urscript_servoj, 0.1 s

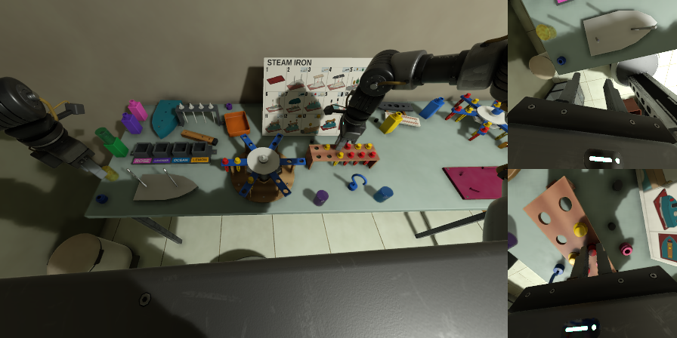R joints 102 39 -126 91 -61 9 -111, 551 -357 903, 0 0 -100, 95 -31 0, 14. L joints 126 59 -126 126 -77 12 -56, 409 400 1033, 0 0 -100, -48 -87 0, 44. Torso joints 765. Base. Camera 120 -5 1447, 54 -4 -84, -7 -100 0
servoj([1.7722, 0.6769, -2.2033, 1.5809, -1.0648, 0.1523, -1.9360]) # right
rq_move(222) # right
servoj([2.2041, 1.0379, -2.1911, 2.2056, -1.3435, 0.2077, -0.9829]) # left
rq_move(153) # left
set_torso([0.765])
set_base([0.000, 0.000, 0.0000])

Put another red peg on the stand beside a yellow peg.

servoj([1.7943, 0.6811, -2.1990, 1.5926, -1.0821, 0.1634, -1.9319]) # right
rq_move(236) # right
servoj([2.2042, 1.0386, -2.1912, 2.2064, -1.3436, 0.2073, -0.9827]) # left
set_base([0.000, 0.000, -0.0002])
